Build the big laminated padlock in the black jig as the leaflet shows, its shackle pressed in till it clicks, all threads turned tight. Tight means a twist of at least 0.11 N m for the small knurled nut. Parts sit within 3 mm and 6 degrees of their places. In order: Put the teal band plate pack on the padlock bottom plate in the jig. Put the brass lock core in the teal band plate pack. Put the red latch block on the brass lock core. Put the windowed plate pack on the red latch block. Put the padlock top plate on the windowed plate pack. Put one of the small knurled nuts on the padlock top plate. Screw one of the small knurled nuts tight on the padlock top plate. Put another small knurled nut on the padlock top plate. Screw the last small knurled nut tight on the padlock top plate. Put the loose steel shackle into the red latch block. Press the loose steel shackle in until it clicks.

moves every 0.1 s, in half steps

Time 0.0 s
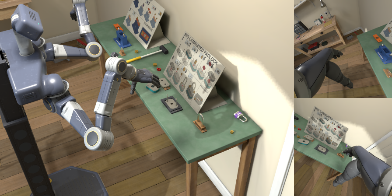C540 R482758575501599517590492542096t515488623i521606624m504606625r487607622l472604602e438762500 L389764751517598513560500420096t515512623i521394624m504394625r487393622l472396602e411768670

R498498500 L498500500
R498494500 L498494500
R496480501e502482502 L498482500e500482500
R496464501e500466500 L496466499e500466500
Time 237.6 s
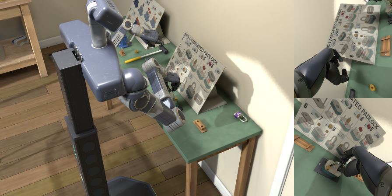C540 R517810635505600502590495543011t515533624i524559625m506559625r490543556l478542551e514790554 L500794717539586532411525538014t517474606i517432608m507457574r490460566l478461559e413793665

hold
Ri500502500m500502500r500499502l500499501
Ri500502500r500498504l501498503
Rr501497505l501498506
R498494498500500502500r500499506l500499503
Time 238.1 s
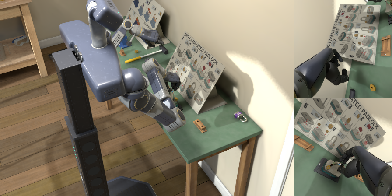C540 R517810635505600502590495543014t515532624i524561625m506561625r490541560l478540554e514790554 L500794717539586532411525538014t517474606i517432608m507457574r490460566l478461559e413793665

R498488498m500501500l500500502
R498484498499502504500r500500504l500500502
R498484498499502506500r500500502
R500482498497502506500r500500502
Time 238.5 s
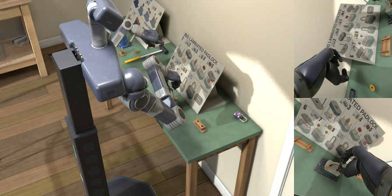C540 R516808635502600501591498542015t515532624i524562625m506562625r490540565l478540558e515789555 L500794717539586532411525538014t517474606i517432608m507457574r490460566l478461559e413793665

R500484498497502504500l501500501
R498490498
Rl500500501
Rl500499501
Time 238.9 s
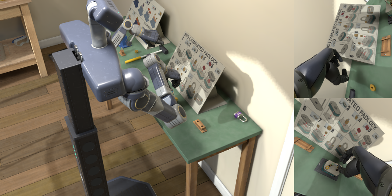C540 R516806635500600500591500541015t515532624i524562625m506562625r490541566l478539559e515788557 L500794717539586532411525538014t517474606i517432608m507457574r490460566l478461559e413793665

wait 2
Rt500504500i500495500m500496500
hold
Rt500504500i500494500m500496500
Rt500504500i500494500m500496500
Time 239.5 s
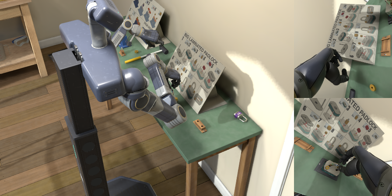C540 R516806635500600500591500541005t515536624i524556626m506558625r490540566l478539559e515788557 L500794717539586532411525538014t517474606i517432608m507457574r490460566l478461559e413793665

Rt500504500i500494500m500496500
Rt500504500m500496500
R501504496t500504500m500495500
R501510496m500498500
